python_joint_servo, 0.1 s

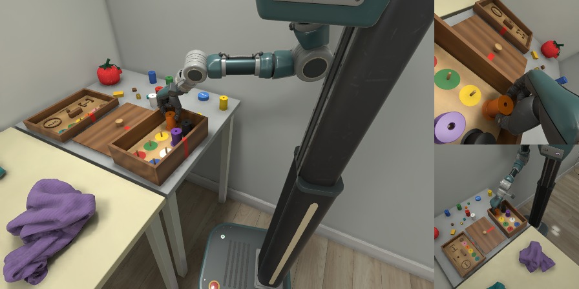R joints -25 13 -3 112 -7 -52 28, 360 -219 75, 0 -1 -100, 97 -25 0, 18, tips 15 24 124, 15 68 125, 7 45 63, -10 42 56, -22 42 50. Torso joints 902. Base. Camera 86 416 550, 12 -73 -67, -98 -18 3
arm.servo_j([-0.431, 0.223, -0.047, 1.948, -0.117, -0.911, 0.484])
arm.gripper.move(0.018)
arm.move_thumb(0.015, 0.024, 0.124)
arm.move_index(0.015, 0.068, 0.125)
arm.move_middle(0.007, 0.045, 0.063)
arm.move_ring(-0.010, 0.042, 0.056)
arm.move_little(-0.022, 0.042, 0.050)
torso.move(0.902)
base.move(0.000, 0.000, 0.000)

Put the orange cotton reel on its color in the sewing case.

arm.servo_j([-0.430, 0.220, -0.048, 1.931, -0.120, -0.895, 0.486])
arm.gripper.move(0.003)
arm.move_thumb(0.016, 0.038, 0.121)
arm.move_index(0.016, 0.054, 0.122)
arm.move_ring(-0.011, 0.042, 0.057)
